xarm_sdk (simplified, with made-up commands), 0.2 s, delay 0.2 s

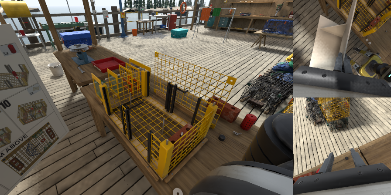R -105 -880 1072, -17 -64 -75, -97 24 1, 52. L 362 128 1299, 19 -29 -94, -83 -56 0, 3. Base. Head -40 36. Camera 107 -56 1356, 62 -52 -59, -64 -77 0
right.set_servo_cartesian([-105.4, -880.0, 1071.9, 178.9, -41.5, -103.1])
right.set_gripper_position(403)
left.set_servo_cartesian([361.9, 127.9, 1298.6, 179.7, -19.9, -56.1])
left.set_gripper_position(21)
base.move(0.0, 0.0, 0.0)
head.move(-40.0, 36.0)

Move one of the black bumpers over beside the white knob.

right.set_servo_cartesian([-107.1, -883.7, 1072.8, 179.5, -42.0, -105.1])
left.set_servo_cartesian([361.6, 128.1, 1299.5, 179.8, -19.9, -56.1])
left.set_gripper_position(1)
base.move(0.2, 0.0, 0.0)
